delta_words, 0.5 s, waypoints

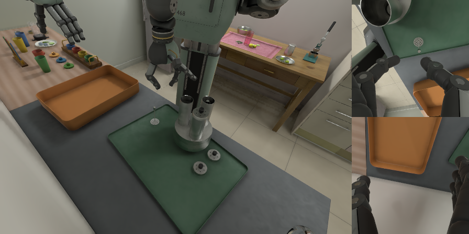R -385 223 598, 0 100 0, 93 0 -36, 126, tips 0 -75 145, 23 74 147, 0 74 147, -23 74 147. L -15 320 478, 6 100 2, -92 6 -40, 32, tips 0 25 144, 23 -102 129, 0 -24 147, -23 -103 129. Base. Camera 560, 5 71 70, 100 -7 0

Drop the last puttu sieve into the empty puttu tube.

R right 0 tipaway 0 L left 40 down 89 away 33 tipaway 1 ccw 15 open 1t500500500i500500500m500500500r500500500 B500500500
